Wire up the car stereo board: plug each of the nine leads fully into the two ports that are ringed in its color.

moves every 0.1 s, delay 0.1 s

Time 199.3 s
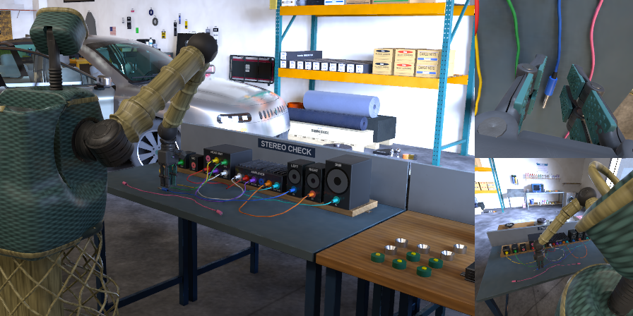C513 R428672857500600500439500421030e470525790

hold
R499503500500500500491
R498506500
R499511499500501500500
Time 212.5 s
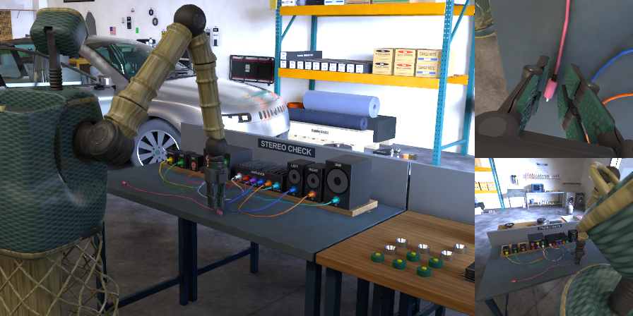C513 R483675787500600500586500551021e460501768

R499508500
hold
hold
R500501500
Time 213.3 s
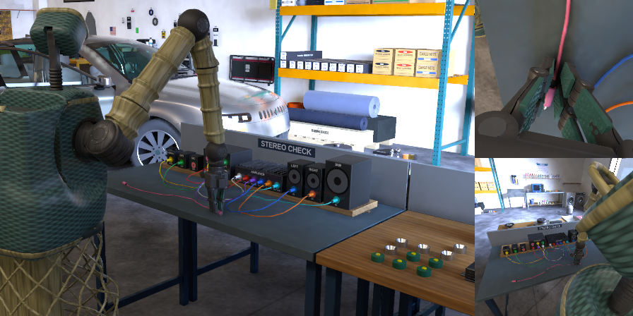C513 R483679787500600500586500551011e463504771

hold
hold
R499496504
R498491508500499500500
R496482514500494500500
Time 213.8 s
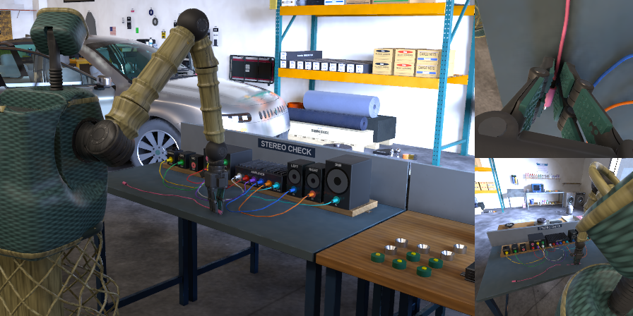C513 R483678788500600500586500551011e462504771

R495475520500488500500
R494470526500483500500
R493470530500481500500
R493472533500481501500
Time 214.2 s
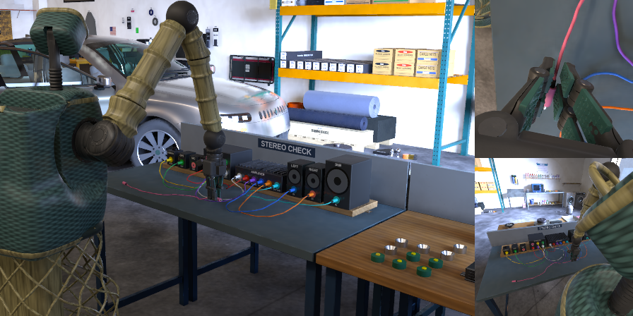C513 R481667797501600500574500567011e453498769

R492475535500482501500e489490492
R492478537501482500500e492494495
R492481539501481500500e494497499
R491485541500481500500e497501503
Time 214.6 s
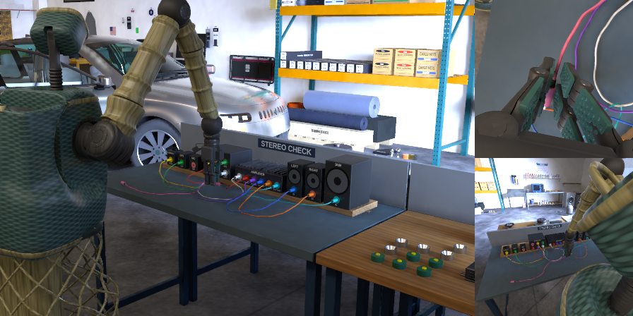C513 R477657813500600500552500585011e446493767

R491488542500482500500e499503506
R491491542501481501500e502505509
R490493542501481501500e504507511
R490495542500482500500e505509512
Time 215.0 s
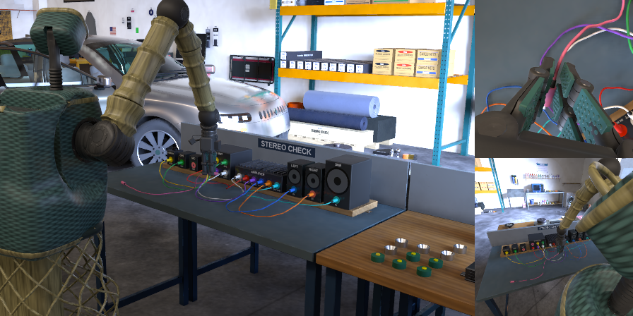C513 R473651831500600500525500597011e445494770

R490496543500482500500
R490496543501481500500
R490496543501481500500
R490496543501481500500
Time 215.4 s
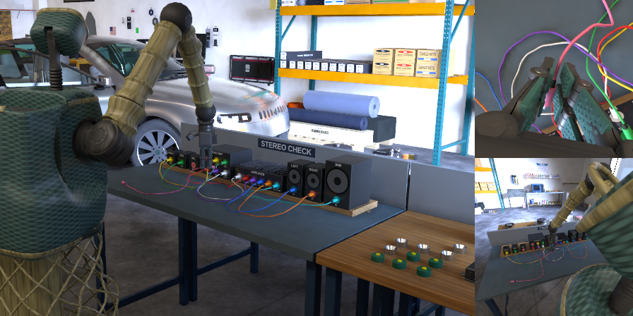C513 R469649850500600500497500600011e447499776

R490496543501481500500
R490496543500482500500
R491496543500482500500
R491496543501481500500
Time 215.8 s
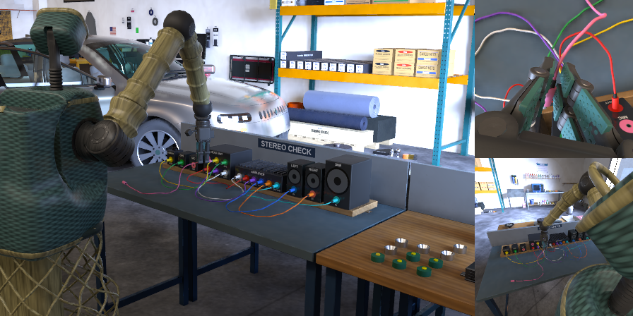C513 R464648869500600500469501595011e449505784

R490497542501481500500e510520517
R490500542501481500500
R492504542501482500500
R493513535501483500500
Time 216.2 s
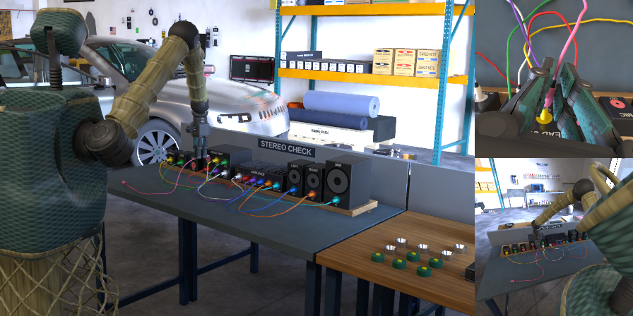C513 R461647888500600500443500582011e452514793

R495520525501485500500
R498519513501489500500
R500513504500494500500
R500506500500497500500
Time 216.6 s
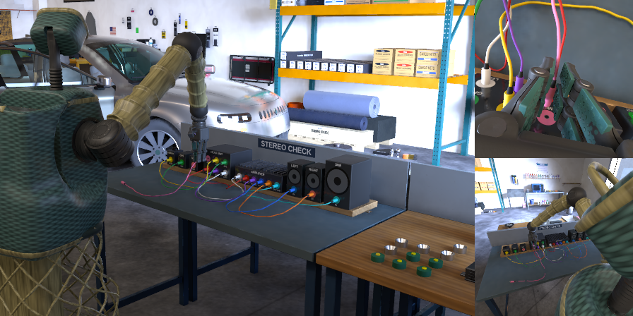C513 R459654898500600500428500569011e454524801

hold
R500500500
hold
hold
hold
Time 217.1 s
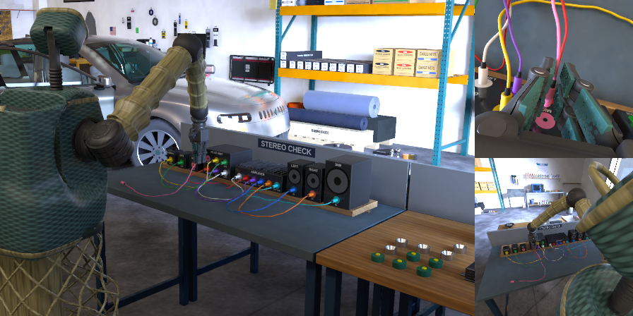C513 R459655898500600500427500568011e455526802

R500499499
hold
R500500499
hold
hold
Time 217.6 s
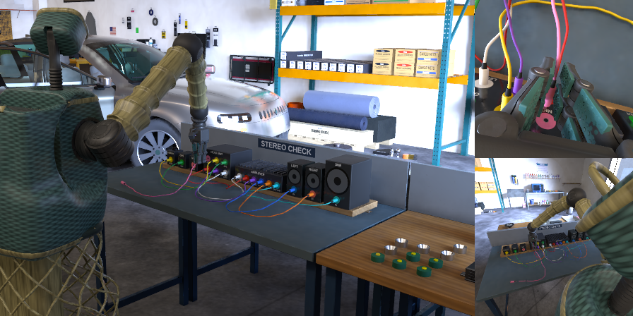C513 R459655897500600500427500568011e455525801

hold
R500499501
R500498503
R500497505
R500497505
R500498505500499500500
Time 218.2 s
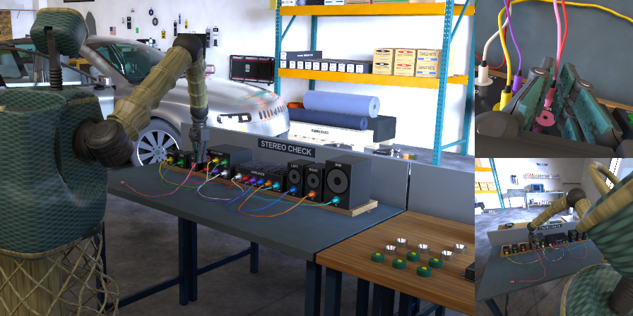C513 R459655899500600500427500568011e455526802

R501498505
R502499504
R503500504
R503500504
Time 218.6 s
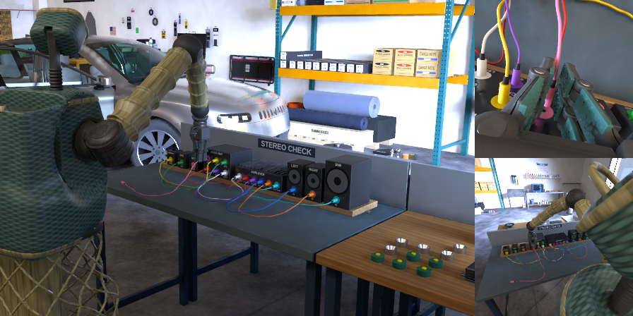C513 R460654901500600500426500568011e455527803

R503500504
R503500504
R504499504
R504500505
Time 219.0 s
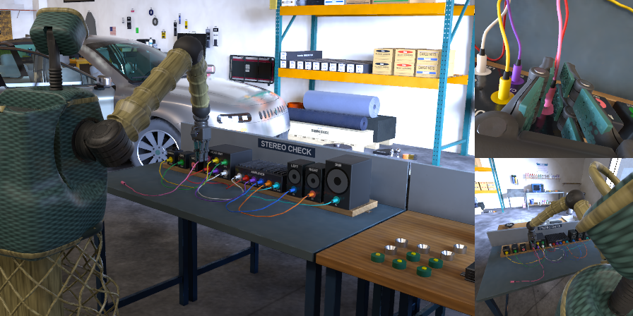C513 R461654902500600500426500568011e455528803

R505500505
R505500505
R505500506
R506500507
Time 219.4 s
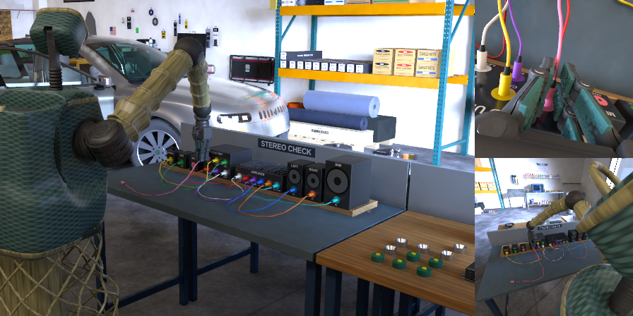C513 R462654903500600500426500568011e456529804

R508500509
R509500510502500499500
R511500512
R501502502500500500500
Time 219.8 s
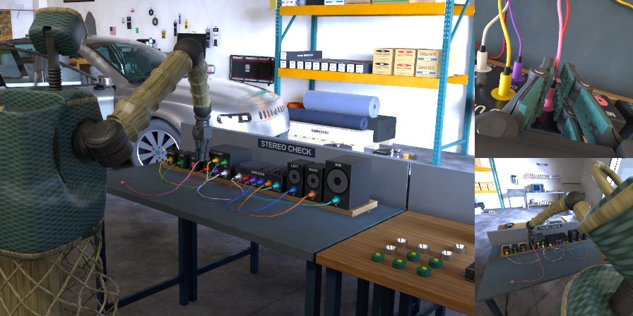C513 R462654903499600499426500568011e456530805

R502501502501500499500
hold
hold
hold
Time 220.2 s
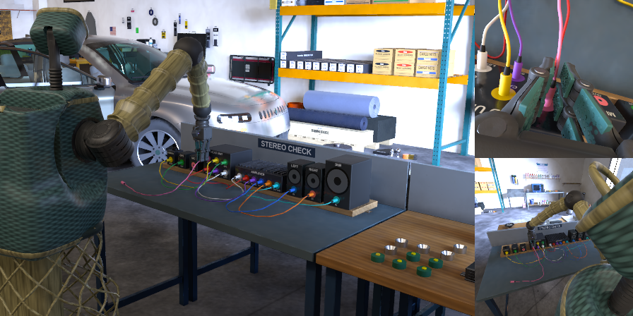C513 R462654903500600499426500568011e455529804

hold
R502500502501500500500
R501500501502500500500
R500500499
hold
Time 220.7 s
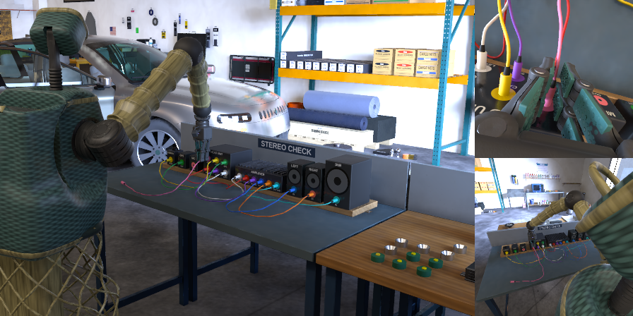C513 R462654903500600500426500568011e455529804

hold
R499500499500500499519
hold
hold
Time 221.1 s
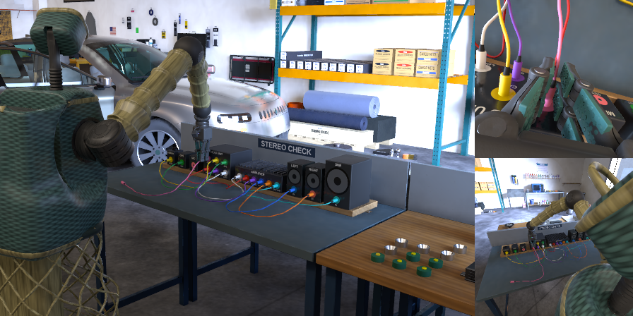C513 R462654903500600501426499568012e455528804

R500499500
R500499500
R497496498
R493493496
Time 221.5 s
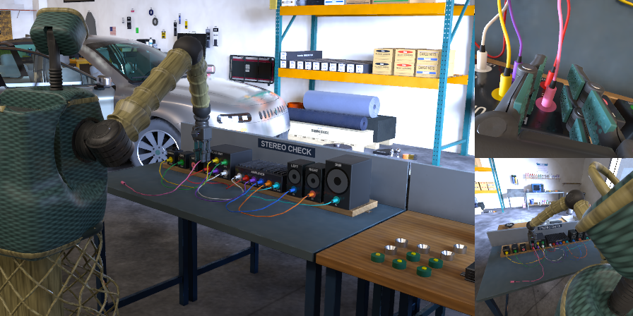C513 R462654903501600501426500568030e455528803

R485488493500496500500
R476486489499492500500
R467489488499487500500
R460495488500483500500
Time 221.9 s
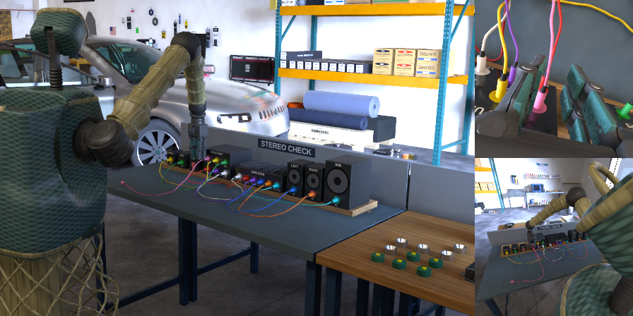C513 R456650900501600501423500563030e452523801

R458500489500482500500e494491496
R457503489499482501500e494495499
R458505490499482501500e491497502
R457507491500482500500e490498503
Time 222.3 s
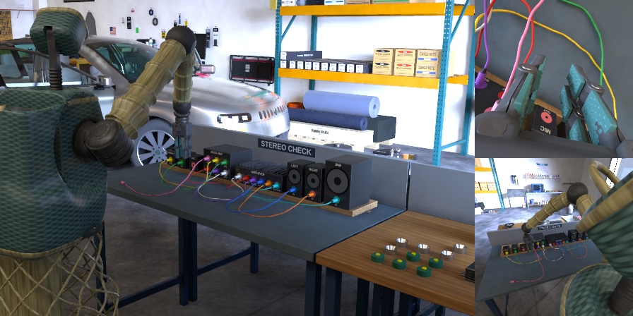C513 R438649895501600501409500541030e448518799

R456508492500483500500
R457509492500483500500
R458509492500482501500
R458509492499482501500
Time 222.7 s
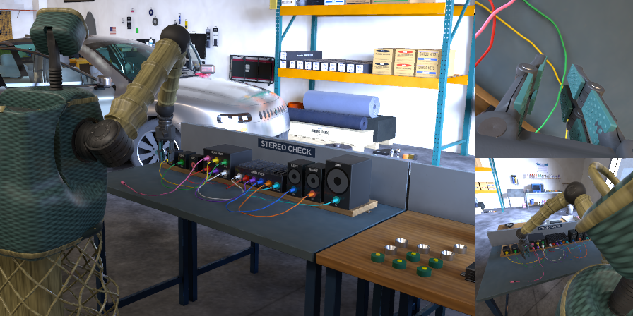C513 R419653891501600501401501515030e442518802

R458510492499482500500
R458511492500482500500
R458513492500482500500e488507511
R460515491500482500500
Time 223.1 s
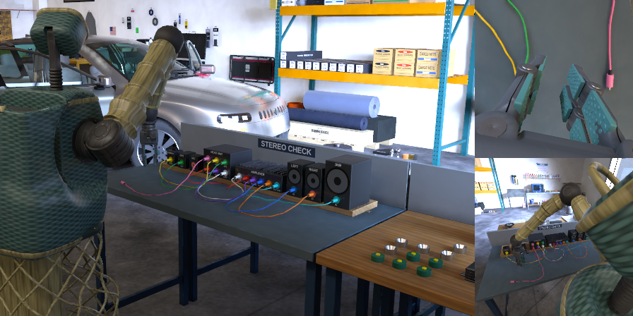C513 R400657887501600500401501487030e436519806

R461518492500482501500
R462519493500483501500
R467521494500485500500
R474520495500487500500
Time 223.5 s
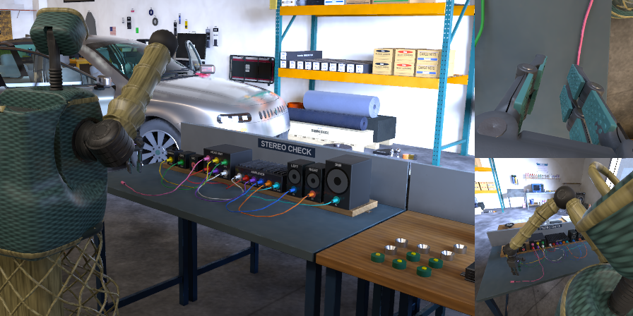C513 R383665884501600500408501461030e429523811

R484516496500490500500
R492510498500494501500
R496504499
hold
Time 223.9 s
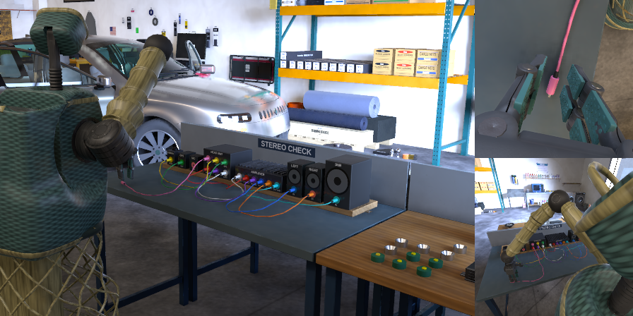C513 R375672882501600500415501447030e425527816

hold
hold
R500503499500500500491
R500507499
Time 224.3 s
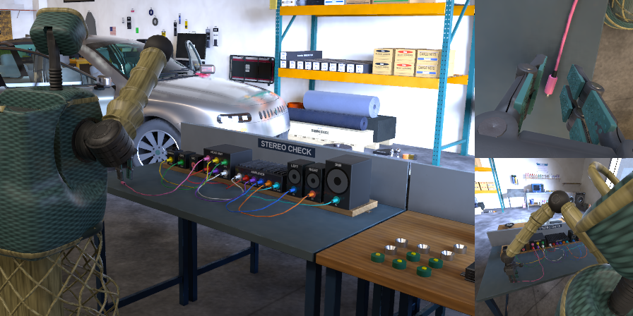C513 R375672882500600500415500447030e425528816

R499512499
R499516499
R500514499e498509506
R500508500e500507504
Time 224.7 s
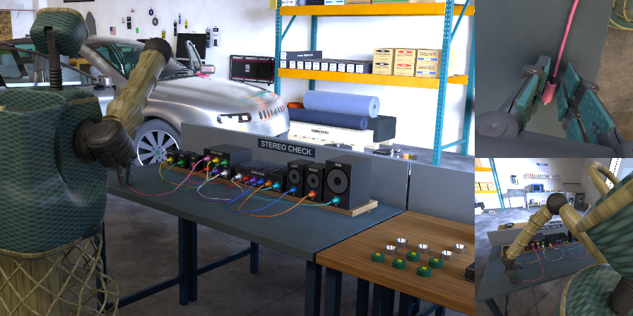C513 R374678882500600500415500447021e424530818

R500503500e500503502
Re499501501
hold
R499501500500500499479
hold
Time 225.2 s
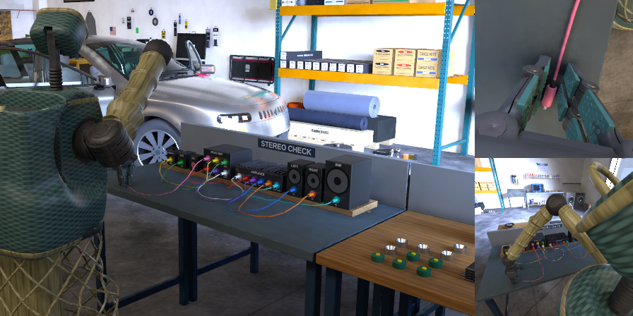C513 R375679882500600500415500447021e424532819

R500500500
hold
hold
hold
